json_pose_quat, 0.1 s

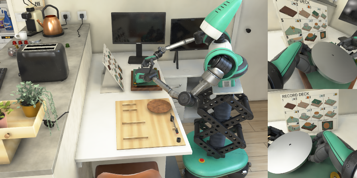R 594 -259 94, 10 67 -74, 100 -6 8, 32, tips 8 14 124, 15 78 125, 7 44 73, -10 41 65, -21 39 59. L 600 -95 86, -1 -76 -65, -99 7 -8, 31, tips 11 -15 124, 14 -78 125, 6 -44 73, -10 -41 64, -21 -40 58. Base. Camera 264 1716 1034, 19 -85 -49, -98 -21 -2
{"right": {"position": [0.594, -0.259, 0.094], "rotation": [0.220, -0.667, -0.650, -0.289], "gripper": 0.032, "thumb": [0.008, 0.014, 0.124], "index": [0.015, 0.078, 0.125], "middle": [0.007, 0.044, 0.073], "ring": [-0.010, 0.041, 0.065], "little": [-0.021, 0.039, 0.059]}, "left": {"position": [0.600, -0.095, 0.086], "rotation": [0.281, 0.607, -0.676, 0.308], "gripper": 0.031, "thumb": [0.011, -0.015, 0.124], "index": [0.014, -0.078, 0.125], "middle": [0.006, -0.044, 0.073], "ring": [-0.010, -0.041, 0.064], "little": [-0.021, -0.040, 0.058]}, "base": [0.000, 0.000, 0.000]}

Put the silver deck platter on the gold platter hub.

{"right": {"position": [0.594, -0.256, 0.090], "rotation": [0.222, -0.667, -0.649, -0.290], "gripper": 0.030, "thumb": [0.015, 0.016, 0.125], "index": [0.015, 0.077, 0.125], "middle": [0.007, 0.044, 0.072], "little": [-0.021, 0.039, 0.058]}, "left": {"position": [0.599, -0.095, 0.082], "rotation": [0.281, 0.607, -0.676, 0.309], "gripper": 0.030, "thumb": [0.015, -0.016, 0.124], "index": [0.015, -0.078, 0.125], "middle": [0.006, -0.044, 0.072]}}
